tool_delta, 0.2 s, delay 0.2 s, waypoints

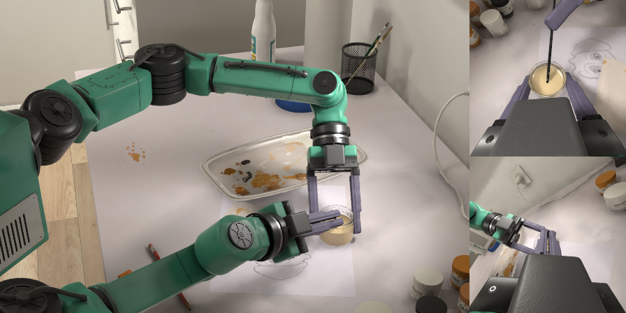R 147 703 934, 72 29 63, 31 67 -67, 2. L 163 767 998, 3 70 -71, -100 0 -4, 58. Camera 791, -1 53 85, 100 1 0

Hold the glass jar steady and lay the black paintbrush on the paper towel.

R526497465499500500503 L500500499501500500495
